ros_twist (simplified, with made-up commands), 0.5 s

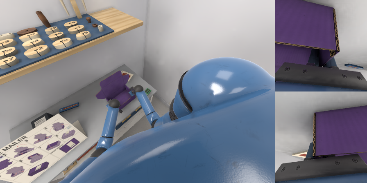R 542 -266 871, 53 6 -85, -19 98 -5, 15. L 527 -35 879, 52 11 -85, -16 99 3, 16. Base. Head -34 57. Camera 87 -40 1675, 45 -30 -84, -56 -83 0

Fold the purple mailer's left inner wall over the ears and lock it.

right_twist: {linear: {x: 0.000, y: 0.000, z: 0.000}, angular: {x: 0.00, y: 0.00, z: 0.00}}
right_gripper: {position: 0.012}
left_twist: {linear: {x: 0.000, y: 0.001, z: 0.000}, angular: {x: 0.00, y: 0.00, z: 0.01}}
left_gripper: {position: 0.008}
cmd_vel: {linear: {x: 0.000, y: 0.000}, angular: {z: 0.002}}
head: {pan: 0.00, tilt: 0.00}
